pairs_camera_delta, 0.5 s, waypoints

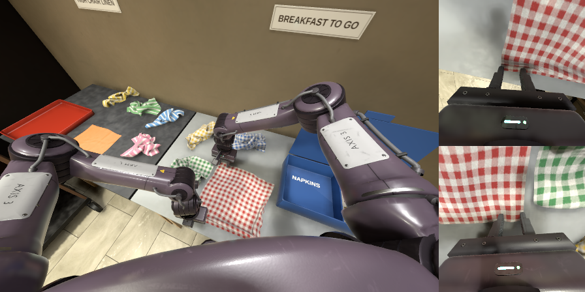R 23 92 762, 0 61 79, -93 -29 22, 35. L -99 297 601, 0 62 79, 98 16 -13, 35. Base. Head -8 52. Camera 670, 0 -61 -79

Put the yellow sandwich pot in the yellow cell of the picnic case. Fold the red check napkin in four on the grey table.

R: position x=+0 y=+2 z=+2 rotation rx=+0.0 ry=+0.0 rz=-0.1 grip=-7 | L: position x=+0 y=+3 z=+3 rotation rx=+0.0 ry=+0.2 rz=+0.0 grip=-6 | base forward=+0 left=+0 turn_left=+0.0
